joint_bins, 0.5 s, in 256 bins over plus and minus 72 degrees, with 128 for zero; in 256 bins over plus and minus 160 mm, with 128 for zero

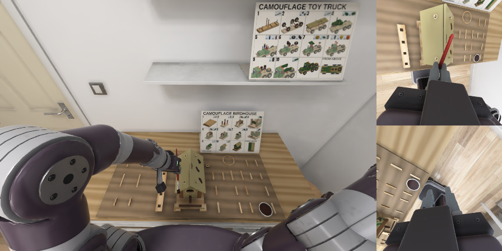R joints 66 20 30 98 0 32 -19, 208 -530 205, 0 0 -100, -74 -68 0, 30. L joints -15 -6 17 135 48 20 -37, 340 53 312, 26 -33 -91, -19 -94 29, 7. Torso joints 789. Base. Camera 23 0 870, 73 1 -69, 2 -100 0

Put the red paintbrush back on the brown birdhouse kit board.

128 128 128 128 128 128 128 81 182 145 156 113 156 145 104 1 128 128 128 128
